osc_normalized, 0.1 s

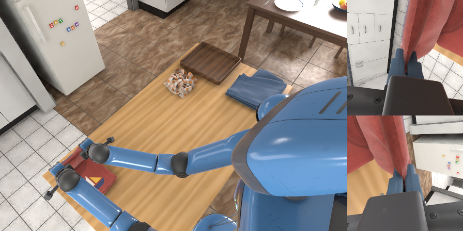R 791 -14 207, 77 -14 -63, 62 -12 78, 8. L 819 130 208, 76 -14 -63, -62 12 -78, 8. Base. Camera 132 280 1213, 30 -51 -80, -88 -48 -2

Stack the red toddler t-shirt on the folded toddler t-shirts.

[-0.034, 0.008, -0.024, -0.001, -0.006, 0.000, 0.91, -0.034, 0.008, -0.025, -0.001, -0.006, 0.000, 0.89, 0.000, 0.000, 0.000]
